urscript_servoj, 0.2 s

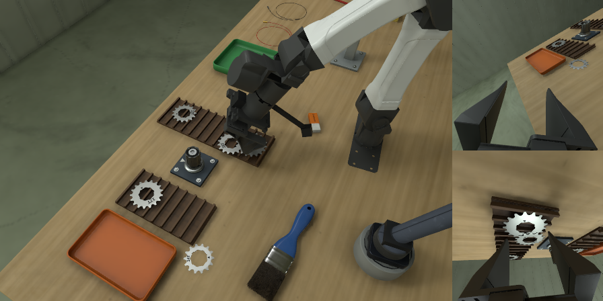R joints 28 -6 132 25 95 8, 336 -164 37, 47 15 -87, -31 95 -1, 75. L joints -62 -13 160 22 15 67, 282 344 108, 88 -41 -26, -48 -69 -55, 75. Camera 188 340 665, 23 -57 -79, -93 -37 -1
servoj([0.4869, -0.0983, 2.3016, 0.4310, 1.6589, 0.1432]) # right
rq_move(0) # right
servoj([-1.0814, -0.2288, 2.7934, 0.3783, 0.2651, 1.1759]) # left
rq_move(0) # left

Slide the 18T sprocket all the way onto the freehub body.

servoj([0.4832, -0.0901, 2.3085, 0.4130, 1.6521, 0.1439]) # right
